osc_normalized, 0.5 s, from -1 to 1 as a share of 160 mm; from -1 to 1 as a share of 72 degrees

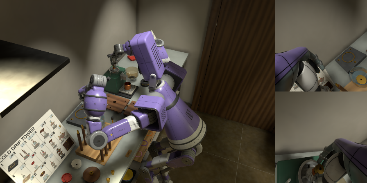R 575 -345 231, 0 0 -100, 72 -69 0, 26, tips 15 27 124, 23 67 125, 6 67 125, -10 43 56. L 418 250 385, 0 0 -100, -99 15 0, 43, tips 15 -18 124, 24 -75 126, 6 -76 125, -10 -40 66. Base. Camera -245 1096 1313, 30 -71 -64, -92 -40 1

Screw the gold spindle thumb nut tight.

[0.000, 0.000, 0.002, 0.002, 0.000, 0.771, 0.44, 0.001, -0.015, 0.007, 0.000, 0.013, 0.006, 0.000, 0.000, 0.000, 0.000, -0.007, 0.032, 0.000, 0.000, 0.000, 0.000, 0.000, 0.000, 0.12, 0.000, 0.000, 0.000, 0.000, 0.000, 0.000, 0.000, 0.000, 0.000, 0.000, 0.000, 0.000, 0.000, 0.000, 0.000]
